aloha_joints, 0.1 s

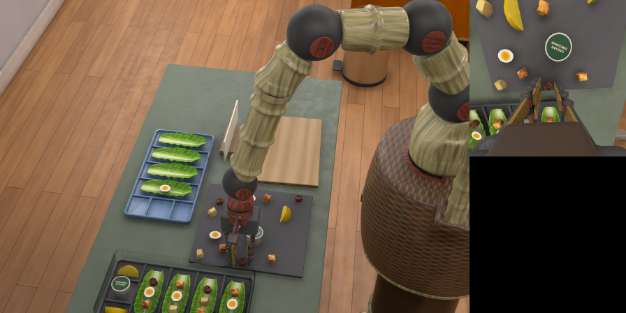R joints -32 32 43 89 0 16 112, 452 268 894, 0 -1 -100, -98 -19 1, 29. Torso joints 422. Base. Camera 47 1314 2316, 27 -67 -69, -93 -37 -1
[-0.565, 0.551, 0.759, 1.559, -0.007, 0.275, 1.950, 0.22, 0.422, 0.000, 0.000, 0.000]

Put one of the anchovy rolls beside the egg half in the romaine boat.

[-0.566, 0.550, 0.759, 1.559, -0.008, 0.275, 1.951, 0.16, 0.422, 0.000, 0.000, 0.000]
